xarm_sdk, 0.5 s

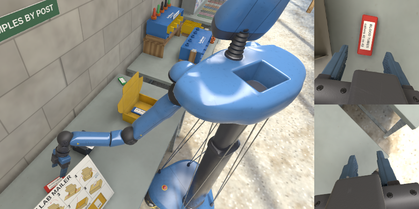R 488 -230 151, 42 0 -91, 0 -100 0, 40. L 249 810 111, -9 36 -93, 97 24 1, 71. Base. Camera -456 745 1207, 57 -43 -70, -53 -85 9
right.set_servo_cartesian([488.1, -229.8, 150.7, -179.9, -24.9, -0.1])
right.set_gripper_position(359)
left.set_servo_cartesian([249.1, 810.4, 110.8, 179.7, -21.9, 104.3])
left.set_gripper_position(639)
base.move(0.0, 0.0, 0.0)

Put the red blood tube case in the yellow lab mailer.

right.set_servo_cartesian([488.2, -229.9, 150.7, -179.9, -24.9, -0.1])
left.set_servo_cartesian([249.9, 814.5, 54.6, 180.3, -21.8, 105.0])
base.move(0.2, -0.1, 0.0)
